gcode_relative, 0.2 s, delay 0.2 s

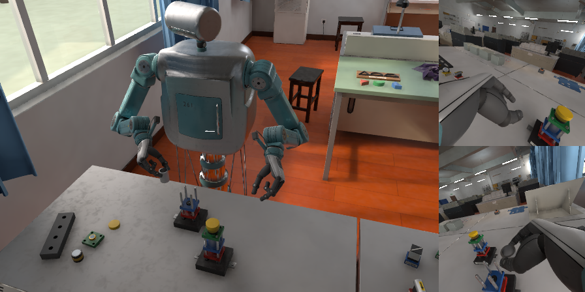R 429 -26 1019, 14 82 -56, 99 -17 0, 16, tips 15 25 124, 15 67 125, 6 45 62. L 454 332 1019, 64 -45 -62, -58 -82 0, 11, tips 15 -28 124, 15 -66 125, 6 -44 74. Base. Camera 1293 508 1770, -78 -29 -55, -32 95 -4

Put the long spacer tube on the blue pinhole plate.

T1 G91 G1 X0.0 Y26.7 Z0.1 A-0.1 B0.1 C2.0 S1.2
T2 G91 G1 X0.0 Y0.0 Z0.0 A0.0 B0.0 C0.0 S11.9
